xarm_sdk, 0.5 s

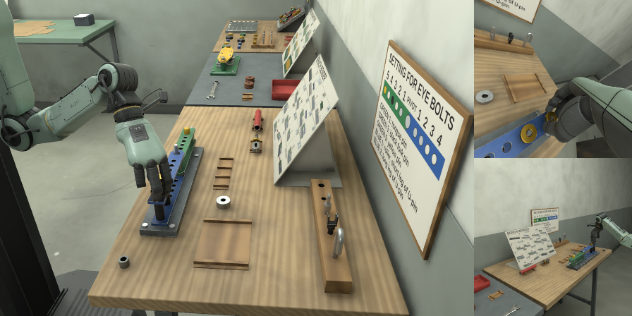R 481 -142 115, 1 0 -100, 57 -82 0, 19, tips 22 37 148, 32 74 150, 7 75 149, -14 51 67. Base. Camera 750 -856 626, -10 86 -50, 99 11 -1
arm.set_servo_cartesian([480.5, -141.6, 114.8, 179.7, -0.4, 34.8])
arm.set_gripper_position(138)
arm.move_thumb(21.6, 36.7, 148.4)
arm.move_index(32.5, 73.6, 149.9)
arm.move_middle(6.8, 75.4, 149.1)
arm.move_ring(-13.5, 51.4, 67.0)
base.move(0.0, 0.0, 0.0)

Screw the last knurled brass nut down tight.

arm.set_servo_cartesian([481.7, -142.6, 114.6, 180.0, 0.1, 22.4])
arm.set_gripper_position(0)
arm.move_thumb(25.0, 73.0, 134.8)
arm.move_index(27.6, 53.1, 142.0)
arm.move_middle(6.6, 56.4, 141.9)
arm.move_ring(-13.5, 51.5, 67.0)
base.move(0.3, 0.0, 0.0)
